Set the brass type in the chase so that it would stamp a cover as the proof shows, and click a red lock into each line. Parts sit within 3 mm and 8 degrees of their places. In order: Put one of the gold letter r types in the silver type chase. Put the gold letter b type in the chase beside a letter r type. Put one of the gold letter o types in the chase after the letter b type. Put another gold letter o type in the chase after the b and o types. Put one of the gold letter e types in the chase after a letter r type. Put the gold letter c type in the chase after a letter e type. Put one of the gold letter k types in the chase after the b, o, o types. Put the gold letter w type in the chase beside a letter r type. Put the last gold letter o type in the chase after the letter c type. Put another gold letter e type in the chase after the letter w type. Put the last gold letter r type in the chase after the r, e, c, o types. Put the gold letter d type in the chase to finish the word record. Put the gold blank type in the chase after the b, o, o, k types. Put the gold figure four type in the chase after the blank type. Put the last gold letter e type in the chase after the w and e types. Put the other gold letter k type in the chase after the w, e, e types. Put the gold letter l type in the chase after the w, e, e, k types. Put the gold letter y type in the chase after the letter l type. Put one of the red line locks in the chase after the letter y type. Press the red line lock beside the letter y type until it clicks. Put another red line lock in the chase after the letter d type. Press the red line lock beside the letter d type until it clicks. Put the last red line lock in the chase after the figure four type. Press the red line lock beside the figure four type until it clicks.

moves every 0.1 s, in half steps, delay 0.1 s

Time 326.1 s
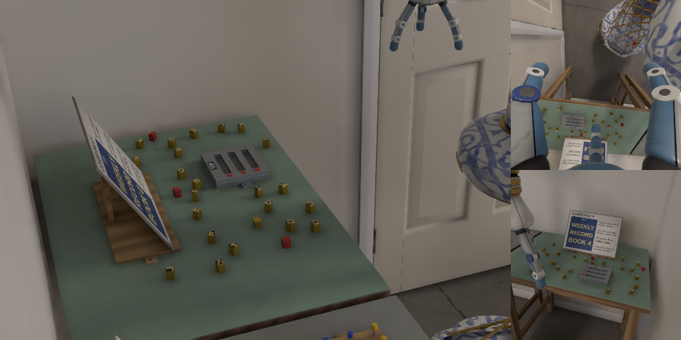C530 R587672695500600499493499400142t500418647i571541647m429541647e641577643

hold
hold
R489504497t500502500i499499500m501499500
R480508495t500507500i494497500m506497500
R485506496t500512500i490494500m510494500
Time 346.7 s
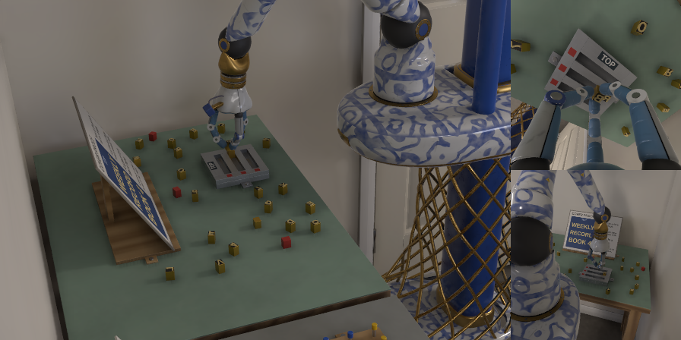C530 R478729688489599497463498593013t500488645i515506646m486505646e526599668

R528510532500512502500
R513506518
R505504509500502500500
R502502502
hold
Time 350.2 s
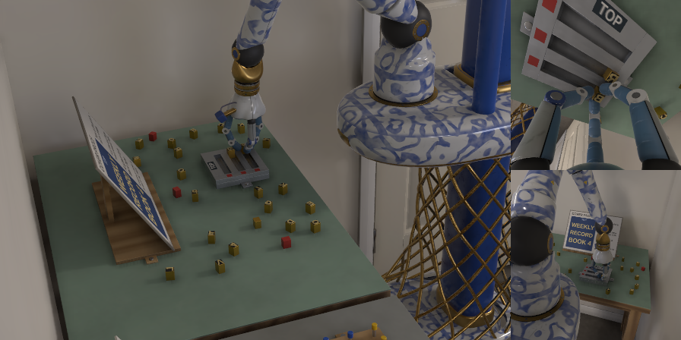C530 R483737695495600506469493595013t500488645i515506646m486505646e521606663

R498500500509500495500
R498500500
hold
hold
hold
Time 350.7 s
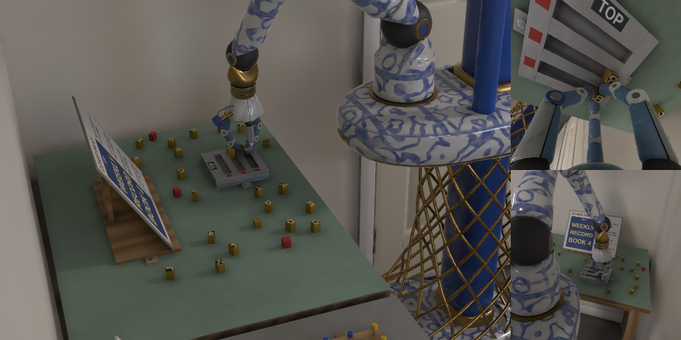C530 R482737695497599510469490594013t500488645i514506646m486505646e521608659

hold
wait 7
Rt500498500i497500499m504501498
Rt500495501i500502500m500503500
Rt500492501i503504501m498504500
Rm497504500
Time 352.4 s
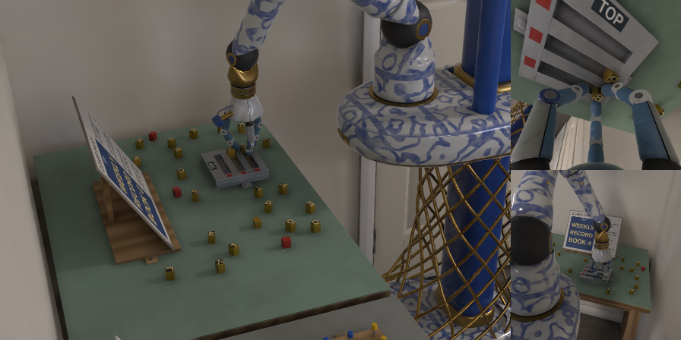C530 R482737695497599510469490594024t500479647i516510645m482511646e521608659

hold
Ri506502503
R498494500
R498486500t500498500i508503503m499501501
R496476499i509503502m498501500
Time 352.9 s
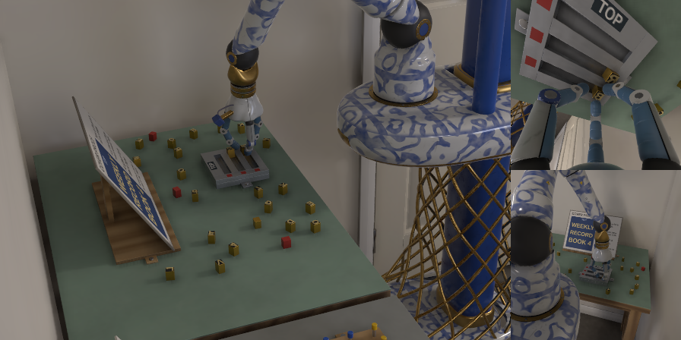C530 R482736695497599510469490594026t500479647i518511647m482510646e521608659

R494470499t500498500
R479474489498494498500i502500500
R459482480496488497500i497499499
R434492468497482495500i496498498
R417498459495478495500i496499498
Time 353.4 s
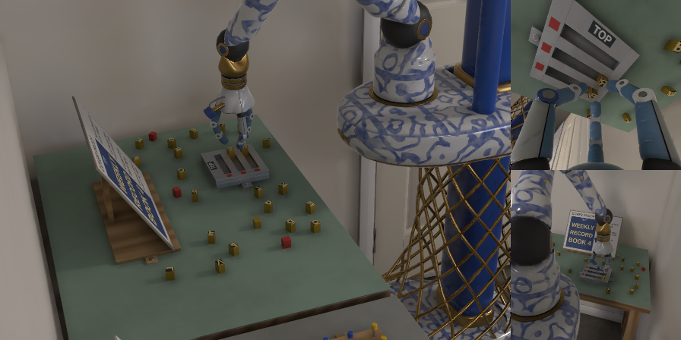C530 R474730690498600508461492592031t500477647i522512648m480511646e523608657

R408500454494474497500i498499499e465544491
R404504453492472499500e462546496
R409512456492474499500
R417520459492478499500
R438522471494482501500
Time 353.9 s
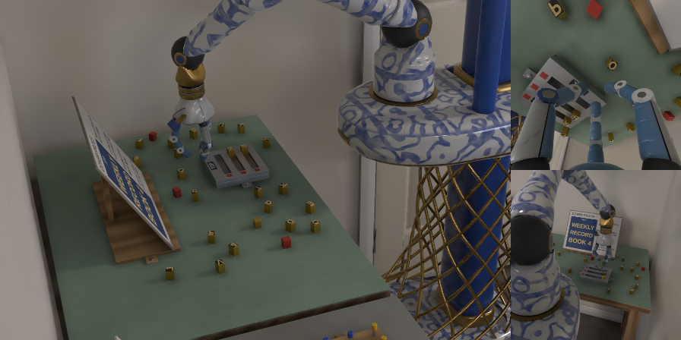C530 R453732679501600503443498582030t500477647i520512647m480511646e515618656

R459518480496488501500
R477510489498494502500
R489506494498498502500
hold
R498500500
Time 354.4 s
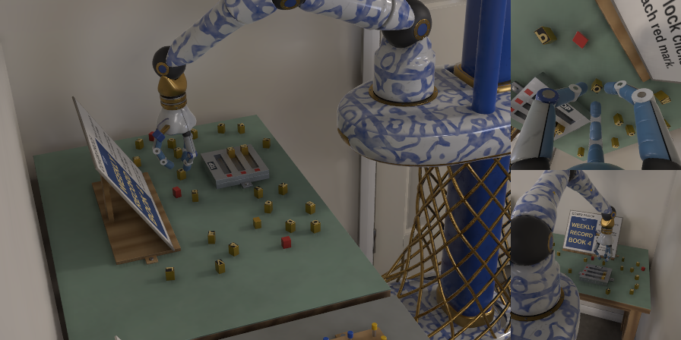C530 R445735675501600500437500577030t500477647i520512647m480511646e509626657

hold
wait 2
R505506497500502500500
R507516495500506500500
R507524495500506500500
R505526495500506500500t500503500i498499500m502499500
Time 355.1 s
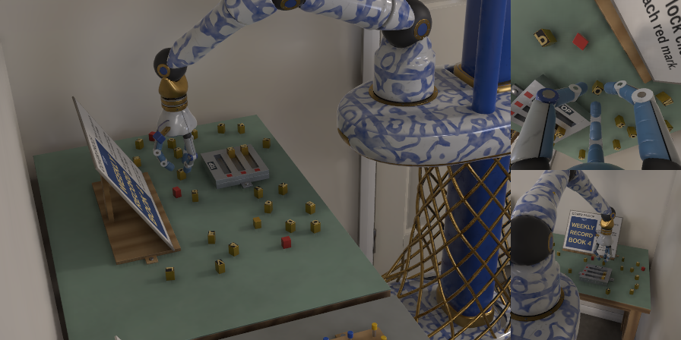C530 R445737674500600500438500579030t500477647i520512647m480511646e509626657

R503520496t500506500i493496500m507496500
R500510498i491495500m509495500
Rt500506500i496497500m504498500
Ri499499500
Rt500503498i495498497m505498497
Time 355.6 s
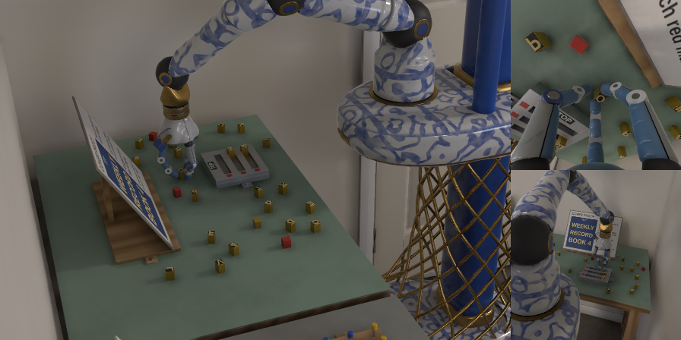C530 R446741673500600500440500580018t500483647i515508647m485508647e508628656

Rt500505497i491495495m509495495
Rt500506496i488494494m512494494
hold
Ri489497495
R500498500t500501500i490498496m510498496
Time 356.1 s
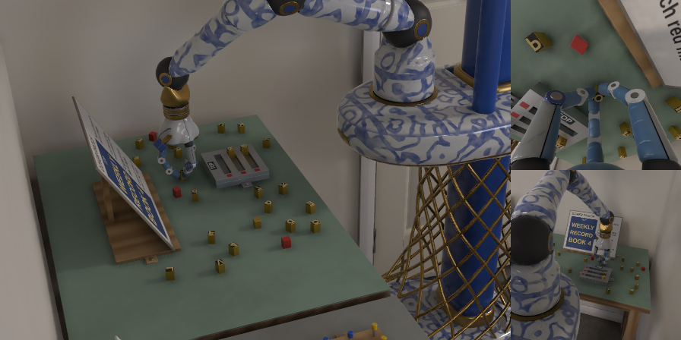C530 R446741673500600500440500580010t500490643i514504646m486504645e508628656

R500484500t500499501i492499497m508499497
R502468500t500498501i493500497m507500497
R504448503500500502500m506500498
R509438505500502502500i494500498
R527448512500506502500t500499500i494500498m506500498
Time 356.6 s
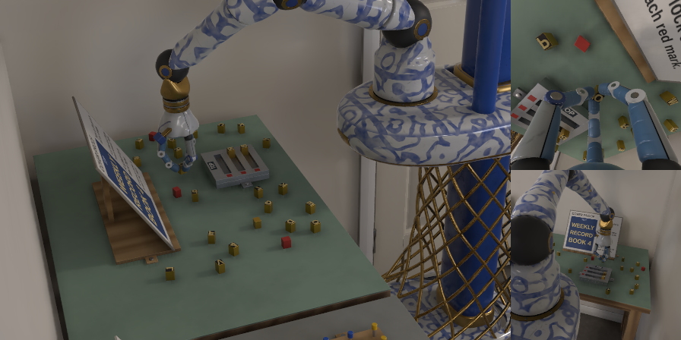C530 R446735673500600500440500580012t500489644i514505646m486505646e510624657

R548470519499512504500i495500498m505501498
R570486531499518506500t500499500e538448500
R587496539499522508500i495500498e542446506
R595502540497522508500
R595504540497522508500i495500498
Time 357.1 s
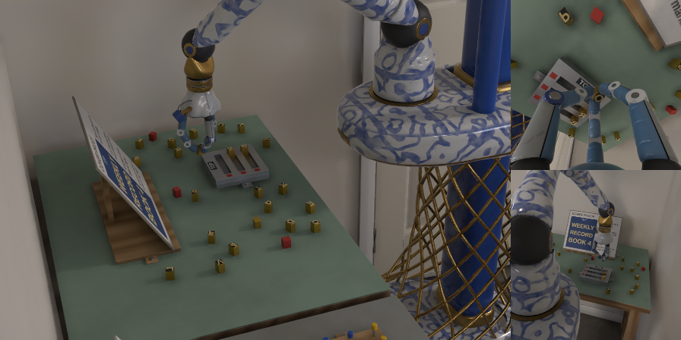C530 R460727680494600499451498587013t500488644i515505646m486506646e520610658

R591508538497522506500
R580512534497520506500
R561514525497516504500t500499501
R540510518500510502500
R521506509500504500500
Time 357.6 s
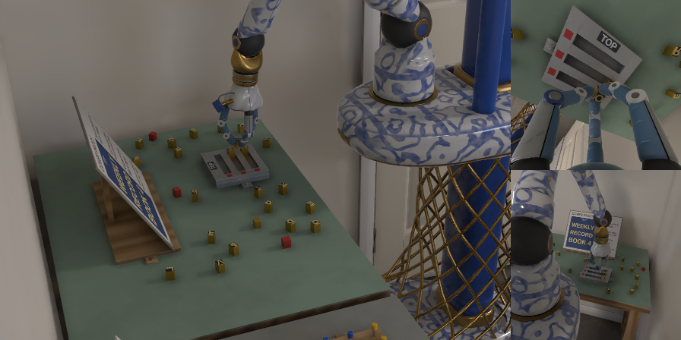C530 R482730690487599498468498595014t500487645i515506646m486506646e526598670

hold
R502502502
hold
hold
hold
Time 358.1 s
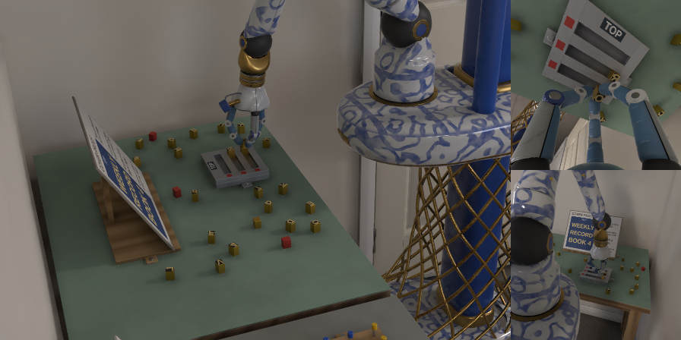C530 R484731691487599498469498595014t500486645i515506646m486506646e526598671

hold
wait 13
R500506500500510500500
R498514498500518500500
R498518500500514500500
R500516502
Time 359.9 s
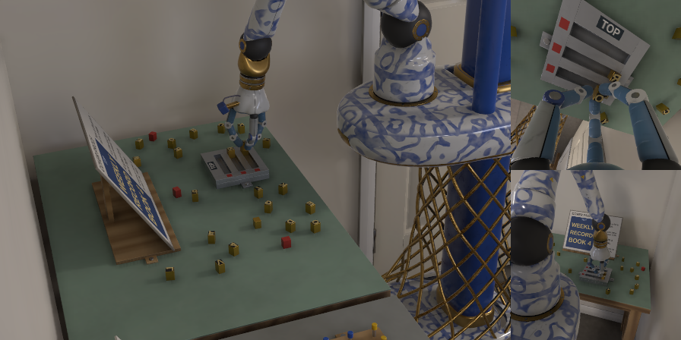C530 R484733691487599499477498597014t500486645i515506646m486506646e525599670

R502512502e490508501
R502508500
R502506500502500500500
R504506503505500497500
R500506500509500491500
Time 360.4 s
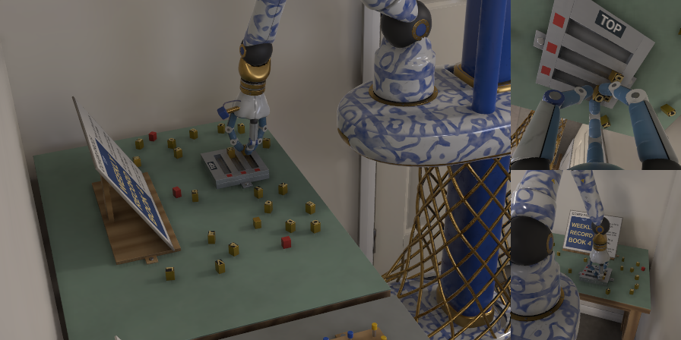C530 R484736691487599500478497597014t500486645i515505646m486506646e523601670

R496504497512502486500
R494504497514502486500
R496502499514500490500
R498502500509500493500
hold
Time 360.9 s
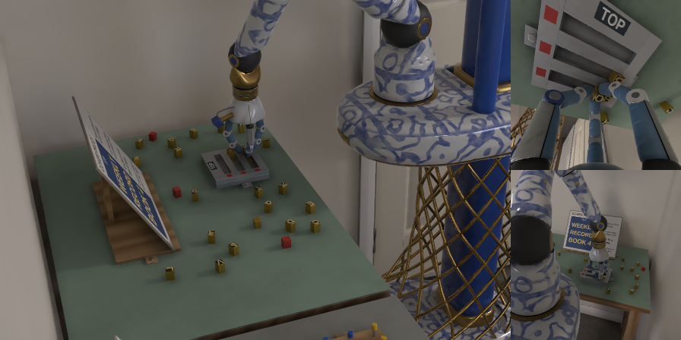C530 R483737691498599511478489597014t500486645i515505646m486506646e523609654

hold
hold
hold
hold
hold
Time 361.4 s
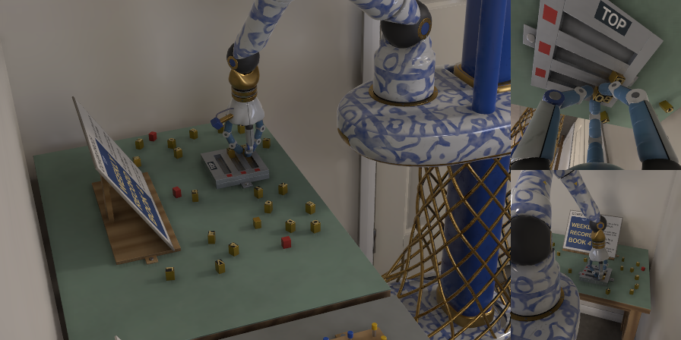C530 R483737691498599511478489597014t500486645i515505646m486506646e523609654

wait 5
R500498500i495501499m504499499
Rt500498500i498502499m502501499
Rt500495501i501504500m498503500
Rt500493501i503504500m497504500
Rt500495501i503504501m497503501
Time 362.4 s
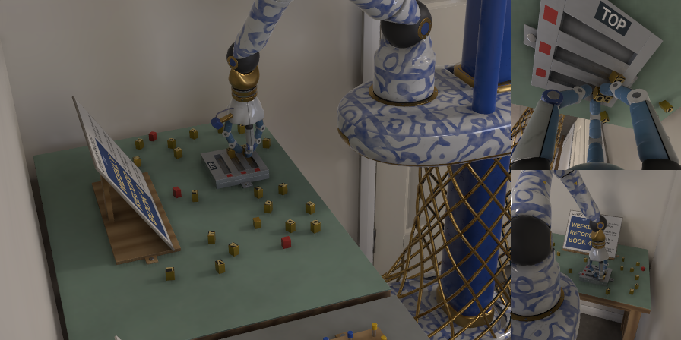C530 R483737691498599511478489597020t500482646i516508646m484509646e523609654

Ri502503501
Ri502503501
hold
Ri502502501
hold
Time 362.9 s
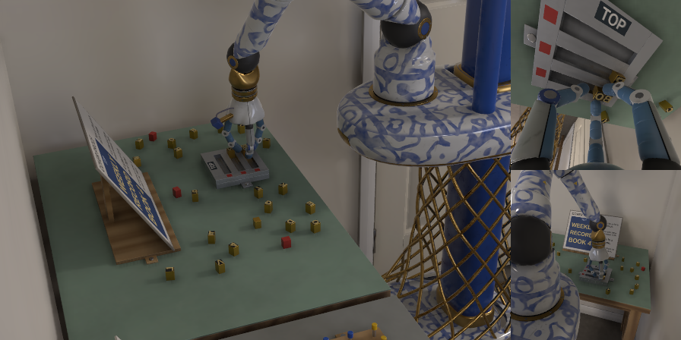C530 R483737691498599511478488597025t500480646i517511646m482510647e523609654

Ri502501501
R500498500
R500490500i503500501
R498482502t500497500i505501501m498501500
R497472504500502500500i502500500
R487470508500506502500t500498500
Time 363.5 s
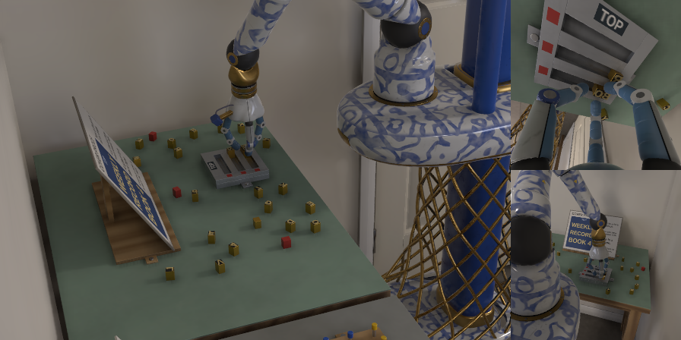C530 R483734691498599511478489597029t500478647i521512647m481511647e524608654

R469478516498514502500
R445488528496522501500
R421494541496530501500
R408498549493536503500
R406498551493540503500
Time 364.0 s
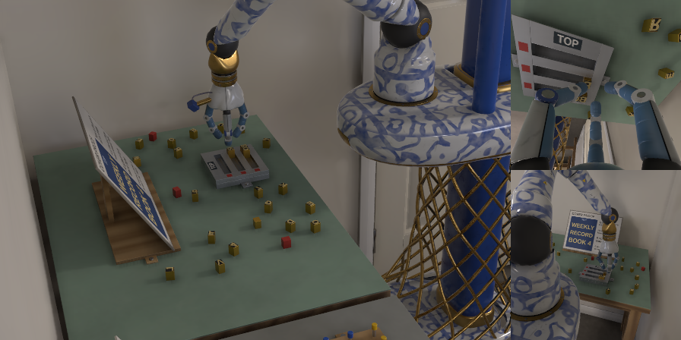C530 R467730699499600508500492600030t500477647i521512647m480511647e517614657

R403500552493540503500
R401502552493540503500
R404508550493538503500
R412516548493536503500
R425520541493530503500
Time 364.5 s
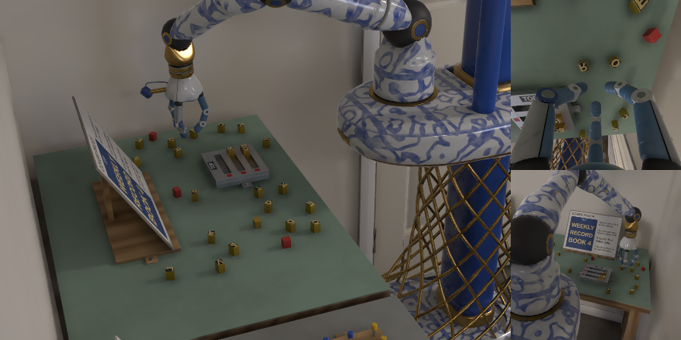C530 R442732711500600502534498594030t500477647i521512647m480511647e502631669

R445518528495522503500
R467514517497514504500
R483508508
R492504503500502502500
hold
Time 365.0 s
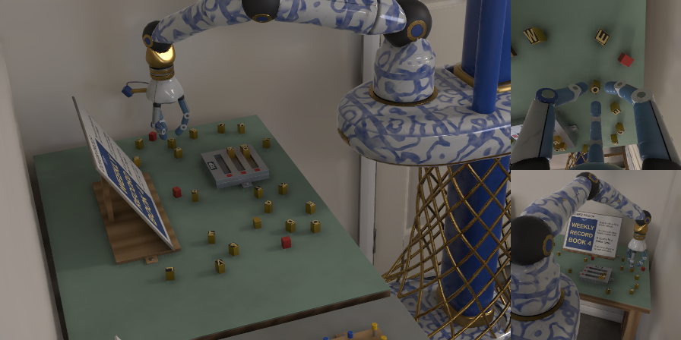C530 R434735715500600500545500589030t500477647i521512647m480511647e497639676

hold
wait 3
R500502498
R501506494500498500500
R501514490500496500500
R503520490500496498500
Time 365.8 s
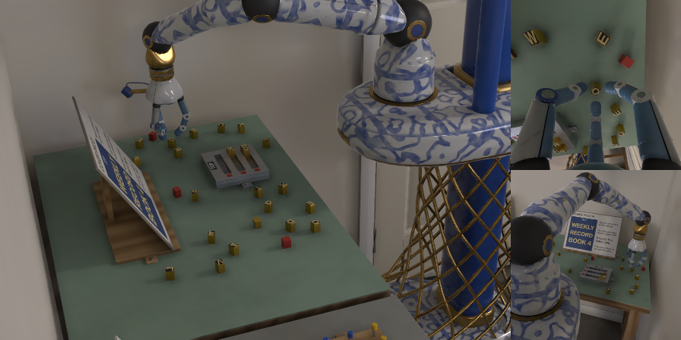C530 R434736714499600500544500590030t500477647i521512647m480511647e497639676

R503522492
R501522494500498500500t500503500i496498500m503498500
R500514498t500508500i494497500m505497500
R500506500t500510500
R500502500t500505500i494497499m505497499
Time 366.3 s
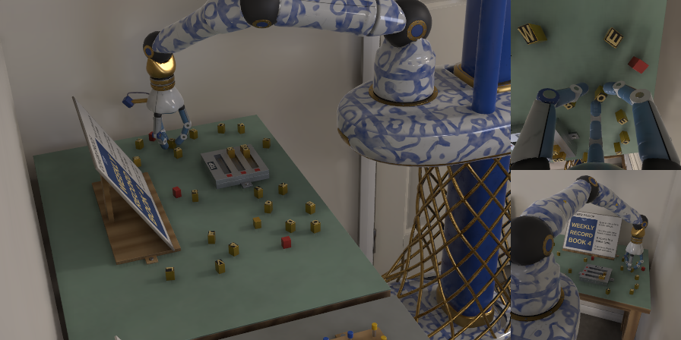C530 R434741713500600500542500591025t500480647i518510647m482510647e497641675

Rt500504500i495497499m505497499
Rt500501499i495497498m505498498
Rt500505497i491495495m509496495
Rt500506496i488494493m512495493
Rm511495494
